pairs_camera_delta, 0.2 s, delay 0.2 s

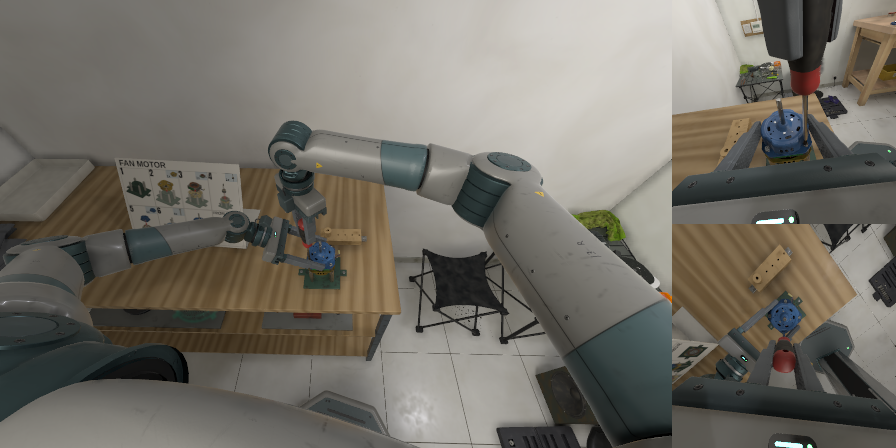R -77 25 666, 0 63 78, 62 61 -49, 31. L -46 89 793, 88 31 35, -2 78 -63, 83. Base. Head 16 51. Camera 1644, 0 -63 -78

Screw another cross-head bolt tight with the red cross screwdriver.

R: position x=-1 y=+2 z=+1 rotation rx=-0.1 ry=+14.0 rz=+17.9 grip=-31 | L: position x=+0 y=+0 z=+0 rotation rx=+0.0 ry=-0.1 rz=+0.0 grip=-10 | head pan=+0.1 tilt=+0.0
